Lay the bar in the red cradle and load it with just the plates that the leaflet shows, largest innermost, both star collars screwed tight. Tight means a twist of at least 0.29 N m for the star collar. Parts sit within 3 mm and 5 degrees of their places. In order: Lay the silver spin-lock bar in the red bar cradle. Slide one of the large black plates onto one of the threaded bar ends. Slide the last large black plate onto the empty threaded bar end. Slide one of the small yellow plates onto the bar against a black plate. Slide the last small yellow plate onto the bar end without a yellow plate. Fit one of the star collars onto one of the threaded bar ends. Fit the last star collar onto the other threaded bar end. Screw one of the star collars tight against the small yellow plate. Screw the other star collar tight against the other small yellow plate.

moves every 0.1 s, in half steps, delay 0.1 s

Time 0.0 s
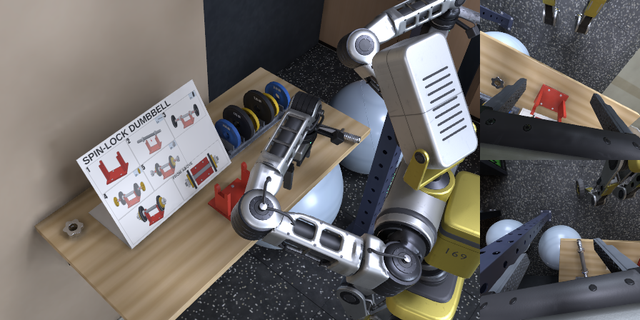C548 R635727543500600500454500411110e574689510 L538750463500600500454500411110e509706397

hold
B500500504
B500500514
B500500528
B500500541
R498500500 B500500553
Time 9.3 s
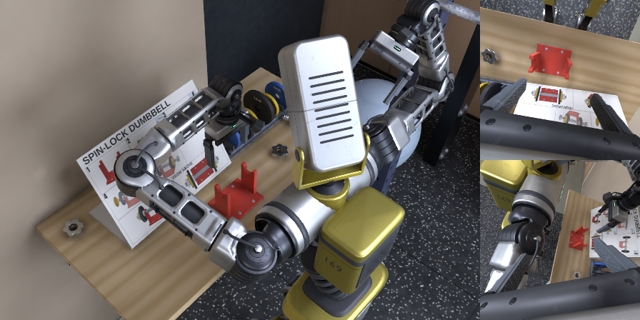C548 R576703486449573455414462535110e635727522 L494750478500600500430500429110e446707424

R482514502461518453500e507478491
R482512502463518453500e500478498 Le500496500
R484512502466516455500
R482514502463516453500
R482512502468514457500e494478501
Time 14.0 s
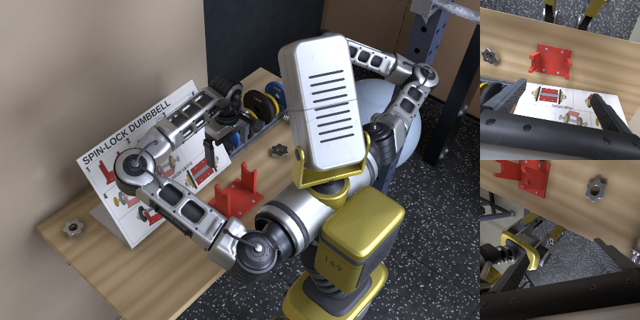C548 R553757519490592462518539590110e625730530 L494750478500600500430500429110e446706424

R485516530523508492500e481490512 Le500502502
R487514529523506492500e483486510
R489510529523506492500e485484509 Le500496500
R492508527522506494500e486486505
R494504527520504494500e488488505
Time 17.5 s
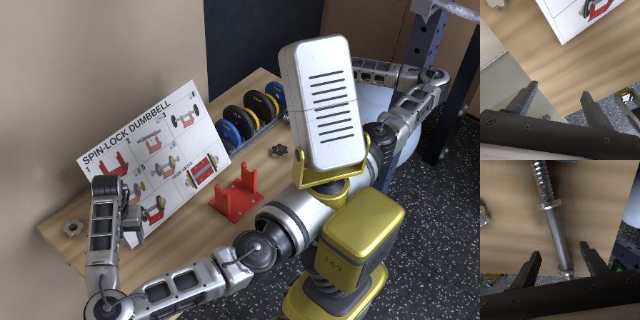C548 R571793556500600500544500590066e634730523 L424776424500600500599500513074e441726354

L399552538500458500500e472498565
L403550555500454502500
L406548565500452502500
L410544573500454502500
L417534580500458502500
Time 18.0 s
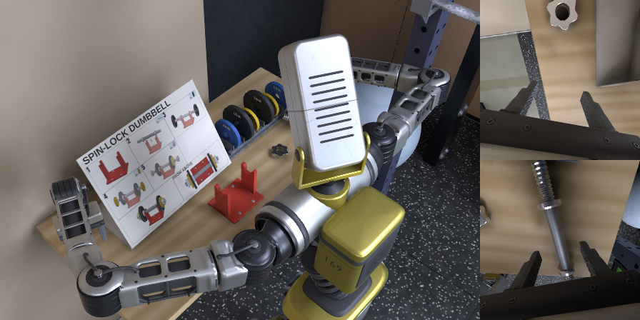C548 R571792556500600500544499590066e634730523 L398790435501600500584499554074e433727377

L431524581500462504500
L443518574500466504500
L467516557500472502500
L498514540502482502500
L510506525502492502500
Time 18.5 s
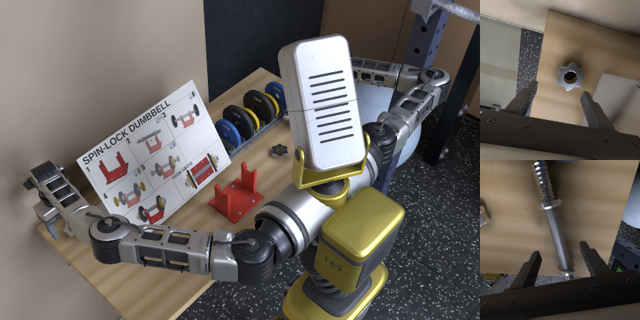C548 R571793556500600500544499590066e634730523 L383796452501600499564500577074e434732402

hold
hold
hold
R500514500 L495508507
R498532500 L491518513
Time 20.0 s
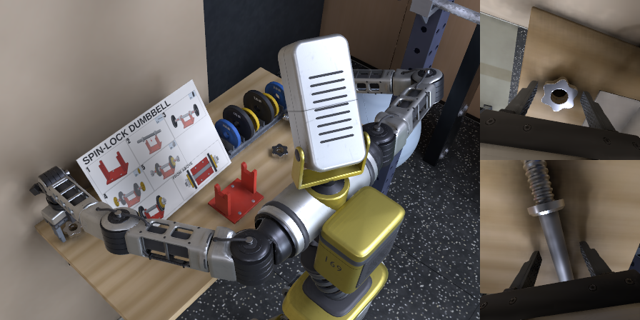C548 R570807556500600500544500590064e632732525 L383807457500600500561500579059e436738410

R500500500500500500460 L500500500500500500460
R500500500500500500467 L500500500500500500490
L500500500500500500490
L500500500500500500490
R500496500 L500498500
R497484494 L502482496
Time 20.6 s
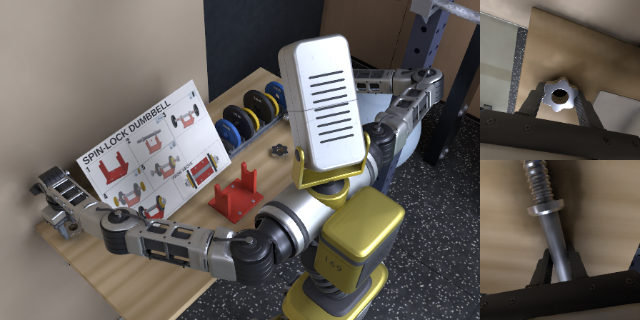C548 R570807556500600500543500590025e632732525 L383807457500600500561500579051e436738410

R493464489 L505462487502498498500
R491428489500494502500 L521448470511494489500
R491392489500486502500 L542446452522490478500
R491376489502476500500 L560450434531486469500e492478354
R484382483502468500500 L577456422536484460500
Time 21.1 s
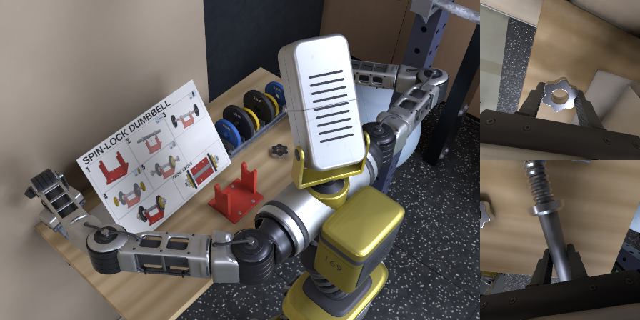C548 R568791553500600500537500593025e634730523 L390797450510599511556485581051e433733395

R462414463500460500500 L589464421540482454500
R440444439500458500500 L596470427540482452500
R422472421500458500500 L600476428539484450500
R414486414500460502500 L604478430537486448500
R411492410500462502500 L606478436537486444500
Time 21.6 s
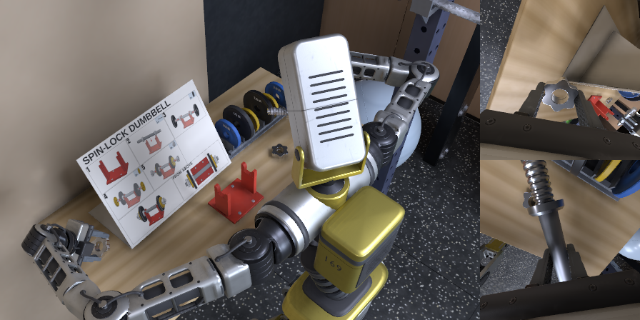C548 R554776539501600500501500600025e627729529 L414788429543577547527439575051e440734356

R411494410500462500500e410480543 L609476446537486442500
R411494410498460500500e397474540 L613474465537490442500
R411492410500458502500e387482533 L615472487535492444500
R411496410500456502500e378486524 L614470513533494445500
R411496410500456502500e369490512 L607468530531496449500
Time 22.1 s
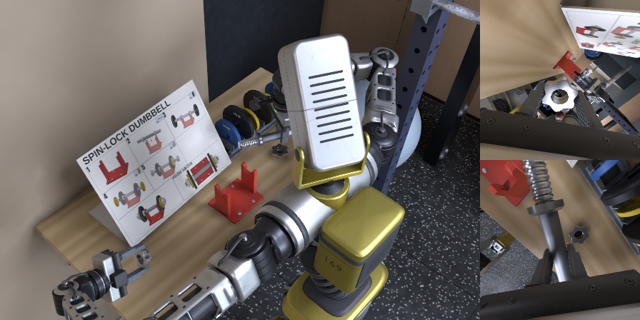C548 R530776515500600500464500593025e601726540 L444782421565529571482416551051e453731337

R411498412498460500500e367492500 L581476531522498460500
R409498412498466500500e368492488 L550484521514498475500
R411500412500470502500e369496474 L525492510507500487500
R418500417500470502500e384496467 L508498501504500496500
R438500436498476502500e415498468
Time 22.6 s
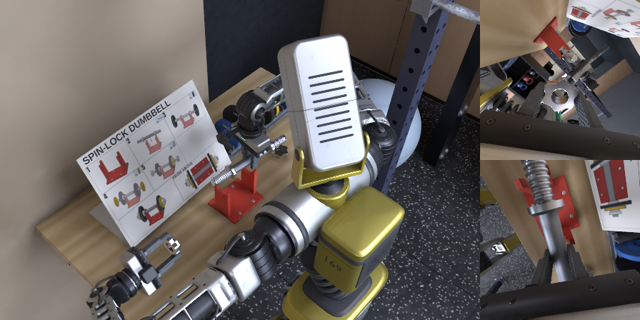C548 R507777491500600500434500575025e565724538 L460777426567500574459417538051e453732337

R458498458498484502500e448498477
R478494480500492502500
hold
hold
hold
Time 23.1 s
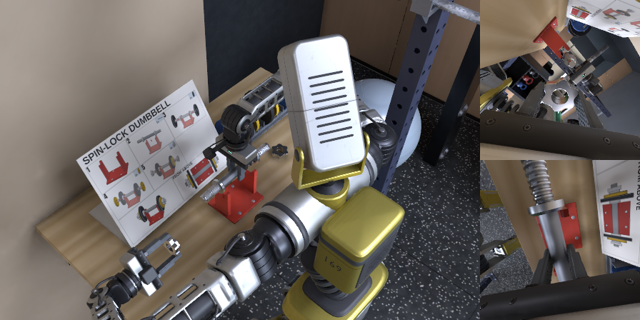C548 R499778483500600500426500568025e551724533 L460777426567500574459417538051e453733337

R498508500498500500500
R498522500
R500528500
R500528500 L502498500
R500526500
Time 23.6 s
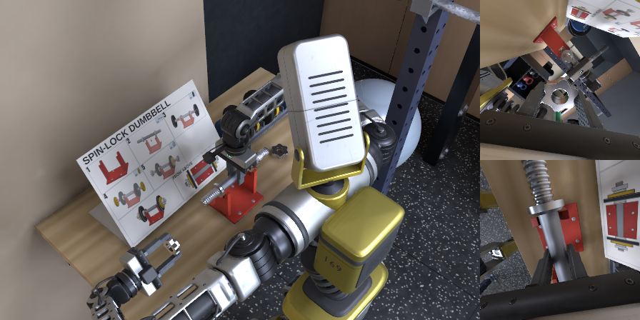C548 R499785483500600499426500568025e551728533 L460777426567500574459417538051e453733337

R502522500
R500510500
hold
L500500500
hold
R500500500500500500525
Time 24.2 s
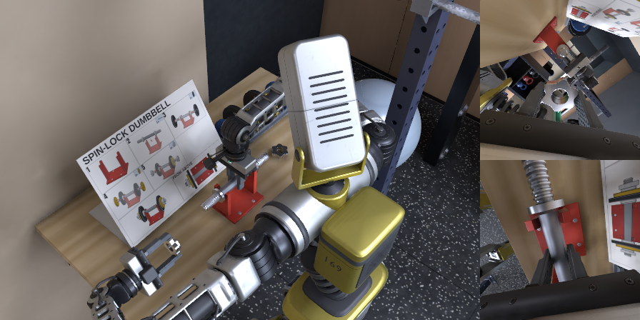C548 R499789483500600499427500568025e551730533 L460777426567500574459417538051e453733337

hold
hold
hold
R502498500
R502484498
R500464500500502500489
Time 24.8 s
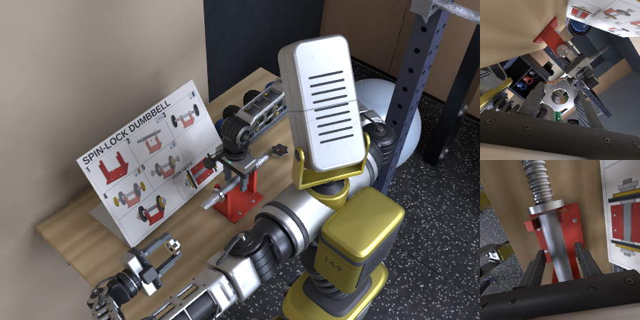C548 R499788483500600499427500568050e551729533 L460777426567500574459417538051e452733337

R501436510502512500500
R502418522502528500500
R502426538500542500500
R501448556500550500500
R502474580500558500500
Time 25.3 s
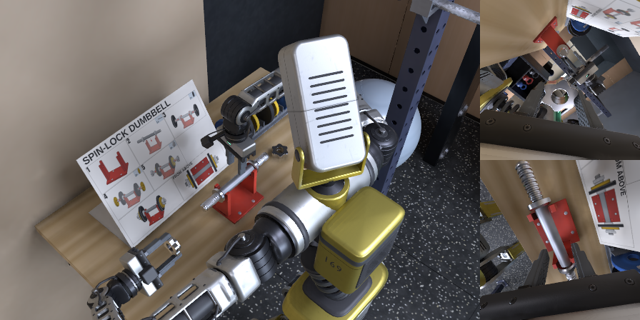C548 R499772488500600500441500580039e554721534 L460777426567500574459417538051e452733337

R503492596500566500500
R502500604500568500500
R502500606500568500500e543496512
R502500608500570500500
R502500608500570500500
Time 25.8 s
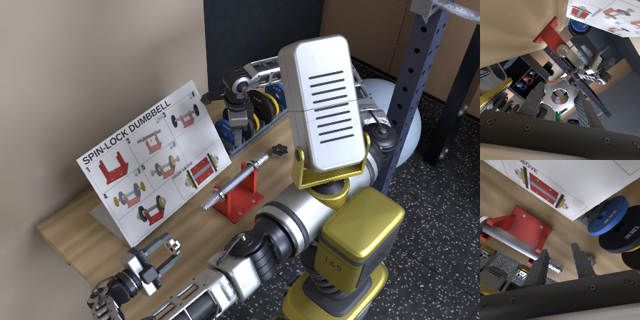C548 R500769513500600500497500600039e567720539 L460777426567500574459417538051e453733337

R502500608502568500500
R502500606502566500500
R503502592500558500500
R503508574500548500500
R500528546502530500500
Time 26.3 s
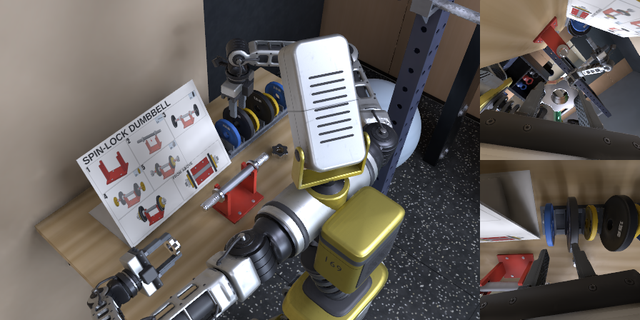C548 R500769541500600499556501583039e572721540 L460777426567500574459417538051e452733337

R498548522502514500500
R499552506
R500542502
R502524500
hold
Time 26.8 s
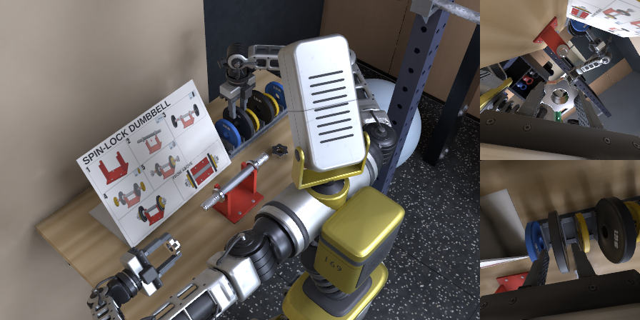C548 R500780548500600500568500574039e572726540 L460777426567500574459417538051e452733337

R500500498
hold
hold
hold
R500500500500500500461
hold
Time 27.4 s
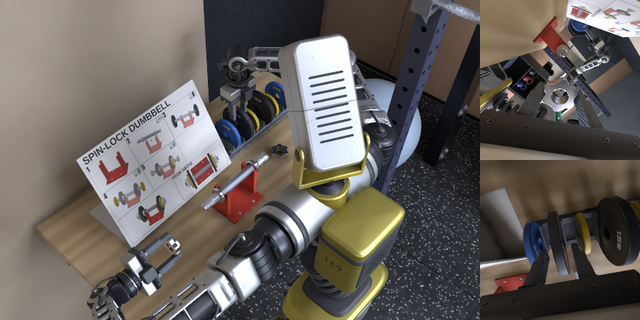C548 R500780548500600500568500574038e572726540 L460777426567500574459417538051e452733337

hold
hold
R500490500
R500472500
R502436498
R505396491
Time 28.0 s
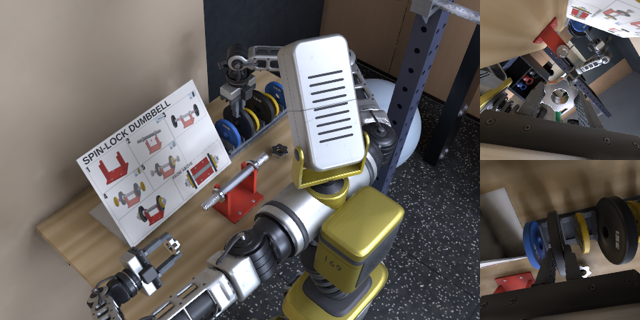C548 R501778548501600499568500574015e572726540 L460777427567500574459417538051e452733337

R518376480
R533382469e530446495
R540396456
R535404442
R509418429e505450487
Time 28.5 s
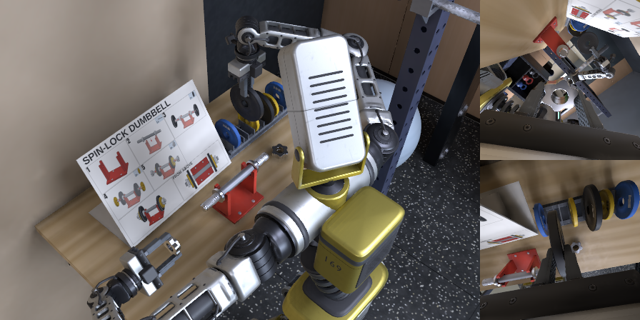C548 R508751540500600500568500574015e577714539 L460777426567500574459417538051e453733337

R476440418e474450482
R448462413e446462479
R431480412e427474475
R426490415e421478469
R426494415e418482464
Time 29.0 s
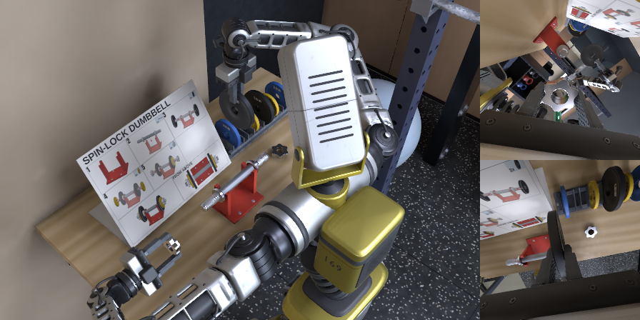C548 R497740518500600500567500574015e568704534 L460777426567500574459417538051e452733337

R424492417e418484458
R424492417e419484449
R426492417
R428494416
R432498414
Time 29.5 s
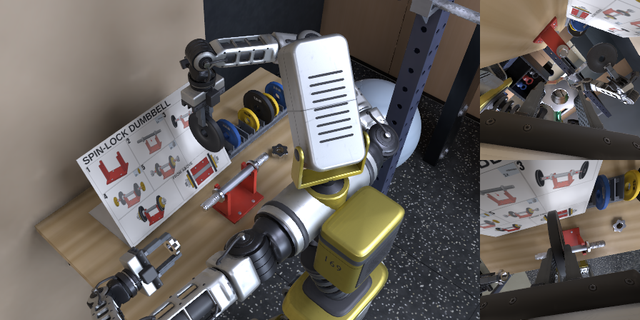C548 R476740496500600500568500574015e545700522 L460777426567500574459417538051e452733337

R437508411
R449526410
R465546409
R490564413
R513578422
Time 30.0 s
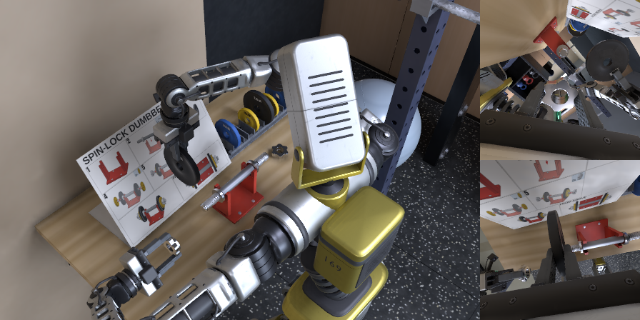C548 R462749471500600500568500574015e527702505 L460777426567500574459417538051e452733337

R532586437
R545588448500500500500e493544515
R544574460e495542515
R533550471e497524506
R519524484e498506500
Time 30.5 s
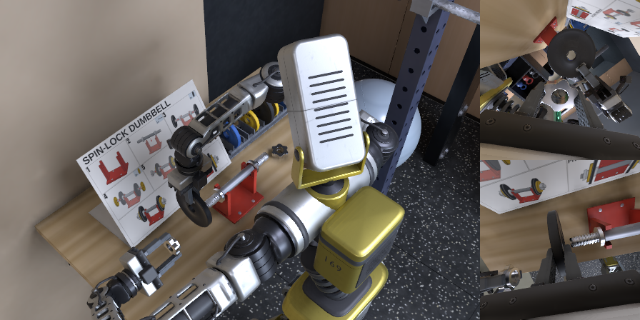C548 R471773456499600500568500574015e524712506 L460777426567500574459417538051e452733337

hold
hold
hold
R502492500
hold
R509494507
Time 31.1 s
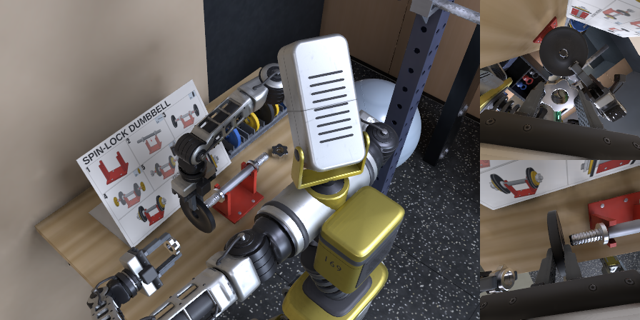C548 R473775455500600500568500574015e523714506 L460777426567500574459417538051e452733337

R513494513
R516492517
R517492514
R520492520
R525492526
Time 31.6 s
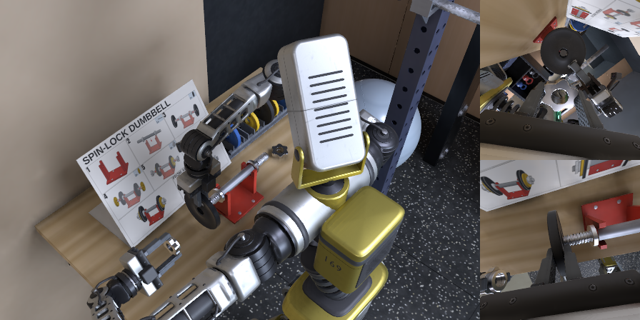C548 R476776458499600500567500574015e526713509 L460777426567500574459417538051e452733337

R529492531
R533492533
R529492531
R523492526
R513492513
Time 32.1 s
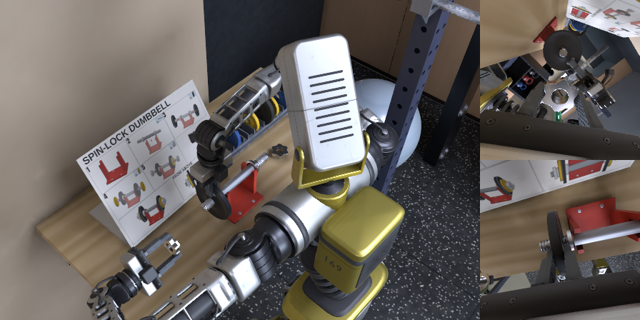C548 R484776467500600500568500574015e533713518 L460777426567500574459417538051e452733337

hold
hold
hold
R500500500500500500518
hold
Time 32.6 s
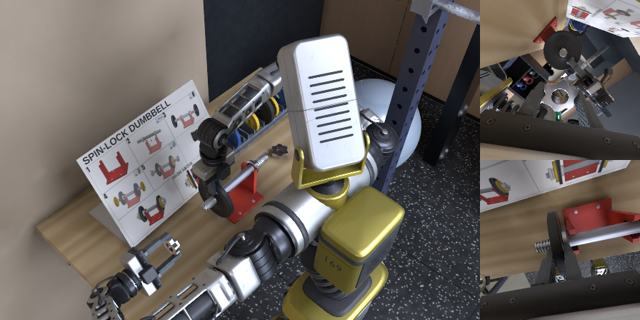C548 R485776468500600500568500574015e535713519 L460777426567500574459417538051e452733337

hold
hold
R502498500
R502484500
R500464500500500500506
R500450502
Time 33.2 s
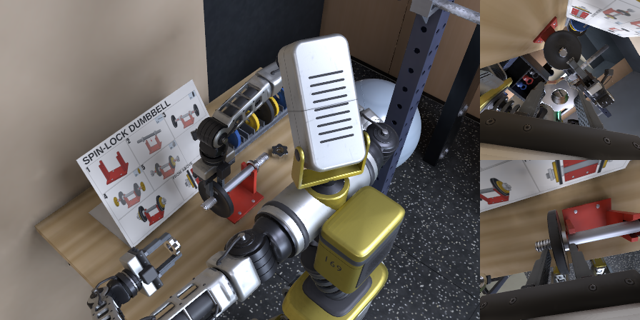C548 R485774468500600500568500574033e535712519 L460777426567500574459417538051e452733337

R503448508
R511466531
R520488558
R528498588
R536500605
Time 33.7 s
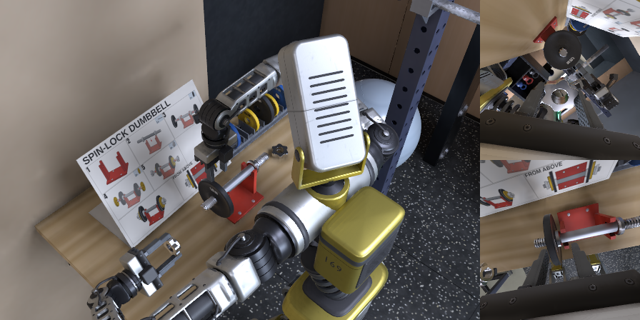C548 R487764474499600500568500574039e541708523 L460777426567500574459417538051e452733337

R539500613
R537502613
R537502613
R539500613
R537498613e572508521
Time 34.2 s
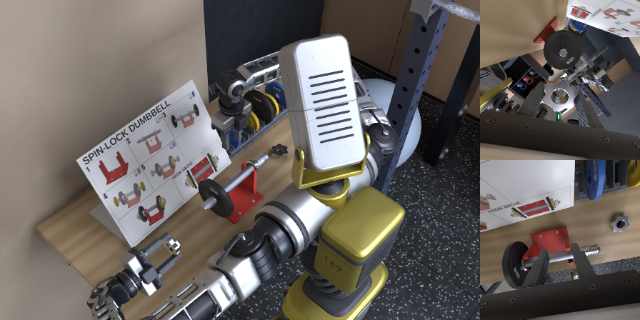C548 R497764504499600500568500574039e562712536 L460777426567500574459417538051e452733337

R537500615e564504514
R537500615
R537500613
R539500613
R539500613
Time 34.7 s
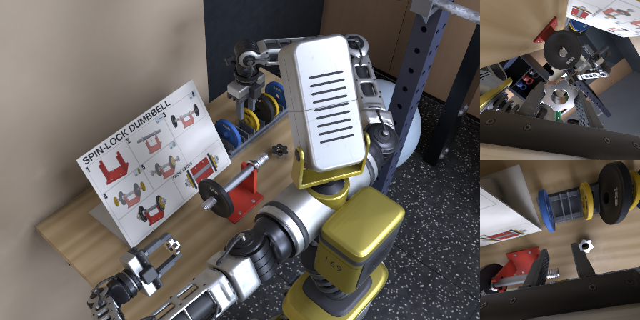C548 R507764535499600500568501574039e579715540 L460777426567500574459417538051e452733337

R537500611
R534502605
R526510582
R517522553
R506546526
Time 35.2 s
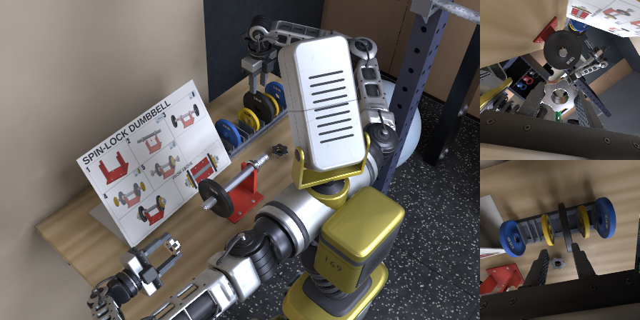C548 R517765563500600499568501574039e585718540 L460777426567500574459417538051e452733337

R503568508
R500566500500500500500
R500548500
R500526500
hold
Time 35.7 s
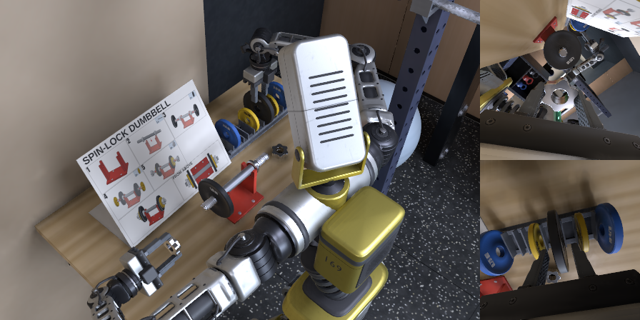C548 R518780567500600500568500574039e585724541 L460777426567500574459417538051e452733337

hold
hold
hold
R500500498500500500461
hold
R500500500
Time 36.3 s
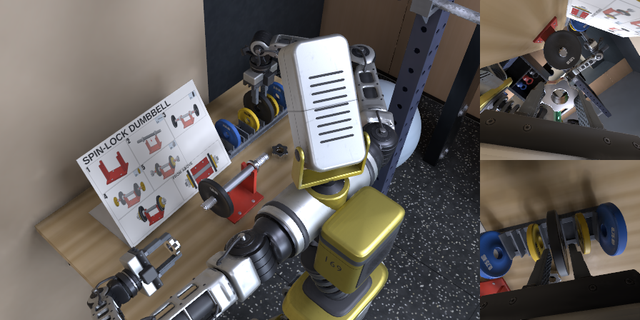C548 R518781566500600500568500574016e585724541 L460777426567500574459417538051e452733337

hold
R500496502
R500484502
R500464500
R500430496e502464496
R505410487e506458495
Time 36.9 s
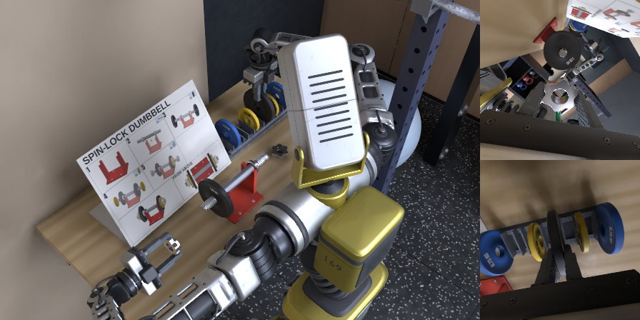C548 R518775566500600499568501574015e585721541 L460777427567500574459417538051e453733337

R519416464
R533444441
R543466424
R542478412
R531492401
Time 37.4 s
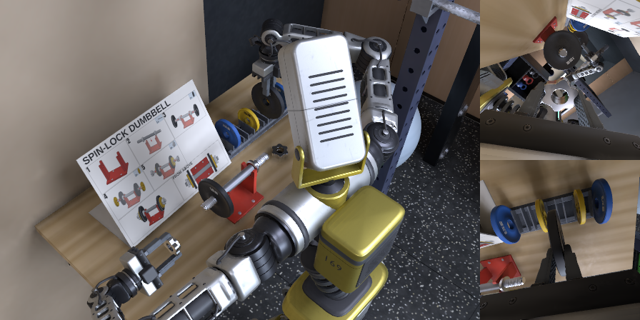C548 R525763553500600500568500574015e594717540 L460777426567500574459417538051e452732337

R518508394
R502522393
R490532394
R484538397e468498505
R485536405e462498506
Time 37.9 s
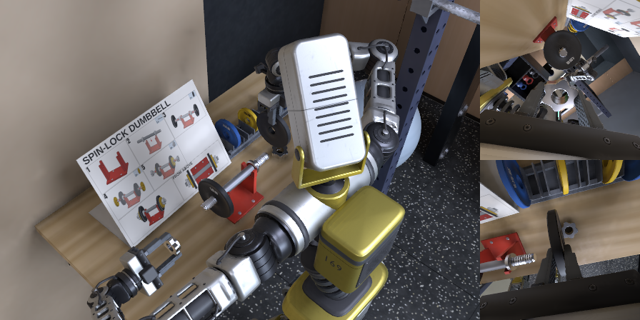C548 R527770525500600500568500574015e599719539 L460777426567500574459417538051e452732337

R489524429e464498503
R494512452e474500502
R496502476e486498501
Re496496500
hold
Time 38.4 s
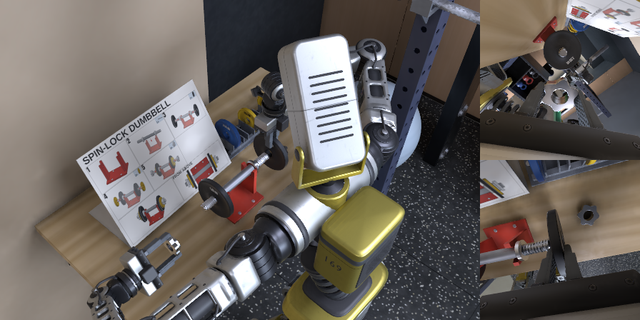C548 R525776511500600500568500574015e591719540 L460777426567500574459417538051e453733337

hold
R493492493
R486492483502500500500
R482492478
R480492476
R471492467
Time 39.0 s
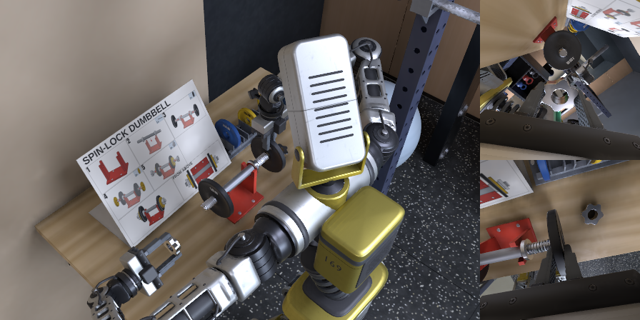C548 R522776509500600501568500574015e587718540 L460777426567500574459417538051e452733337

R462492459
R462492459
R471492465500500500500
R484492479
hold
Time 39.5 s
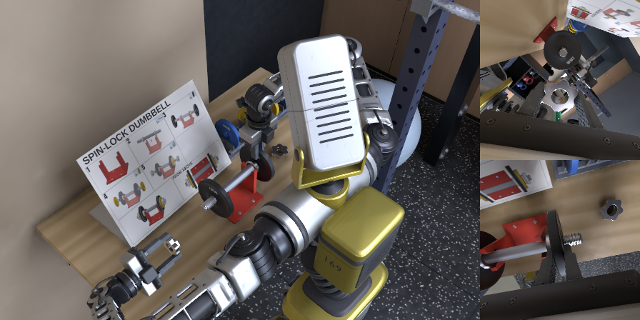C548 R514776499500600501568499574015e573717539 L460777426567500574459417538051e452733337

hold
hold
R500500500500500500518
hold
hold
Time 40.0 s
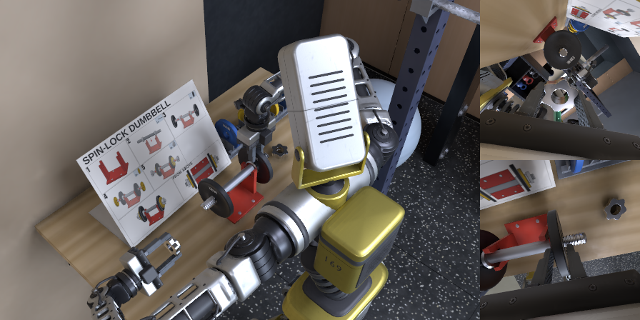C548 R513776499500600501568499574033e572717539 L460777426567500574459417538051e453733337

hold
R502498500
R502484500
R500468504500498500540
R498456518500490500540
R497454534500476500540e522480500
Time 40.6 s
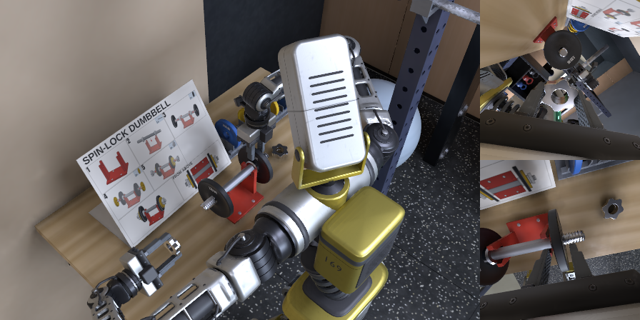C548 R513772499500600501567499574033e573715539 L460777426567500574459417538051e452733337

R496464561500456500540
R492474583500440500537
R491486593500432498500
R493494595500430498500
R493506593500430500500
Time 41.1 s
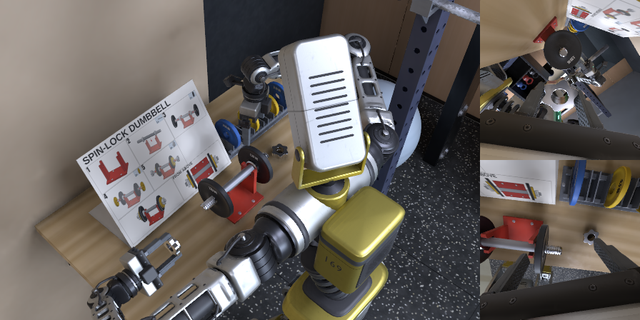C548 R511763519501600500524500597110e580716540 L460777426567500574459417538051e452733337

R493520591500430500500
R492534587502428500500
R492544583502428500500
R492552583500428502500e496520502
R493556579500432500500
